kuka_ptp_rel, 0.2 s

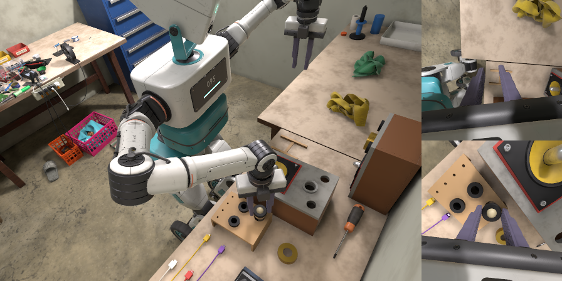R joints 117 42 -123 111 -76 71 111, 425 -199 98, 0 0 -100, 77 64 0, 43. L joints 138 67 -105 116 -60 108 -32, 335 310 297, 0 0 -100, 99 12 0, 31. Torso joints 268. Base. Camera 607 -577 853, -46 52 -72, 82 55 -12

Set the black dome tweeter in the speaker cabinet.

R: PTP_REL {A1 3.05, A2 -1.89, A3 3.65, A4 -3.18, A5 5.04, A6 5.01, A7 -1.34}
R: GRIP(33.6)
L: PTP_REL {A1 -0.05, A2 -0.01, A3 -0.03, A4 -0.07, A5 -0.04, A6 -0.01, A7 -0.07}
